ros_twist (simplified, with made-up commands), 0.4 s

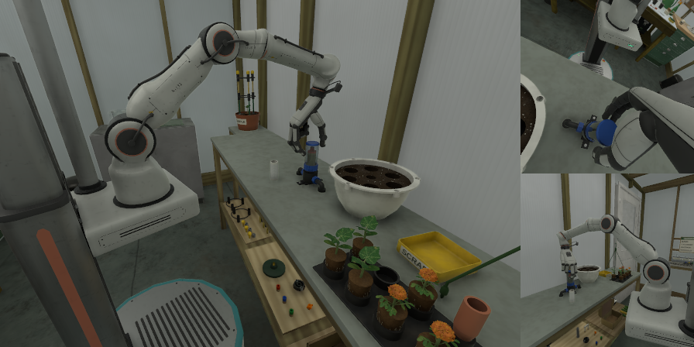R 676 -147 158, 27 -19 -94, -79 52 -33, 64, tips 22 24 177, 34 109 178, 9 110 178, -14 57 94, -30 56 84. Base. Camera -79 -722 455, 59 70 -41, 76 -65 -2

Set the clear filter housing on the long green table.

twist: {linear: {x: 0.000, y: 0.001, z: -0.001}, angular: {x: 0.00, y: 0.00, z: -0.05}}
gripper: {position: 0.062}
thumb: {thumb_x: 0.000, thumb_y: 0.005, thumb_z: 0.000}
index: {index_x: 0.000, index_y: -0.005, index_z: 0.000}
middle: {middle_x: 0.000, middle_y: -0.006, middle_z: 0.000}
ring: {ring_x: 0.000, ring_y: 0.000, ring_z: 0.000}
little: {little_x: 0.000, little_y: 0.000, little_z: 0.000}
cmd_vel: {linear: {x: 0.000, y: 0.000}, angular: {z: 0.000}}
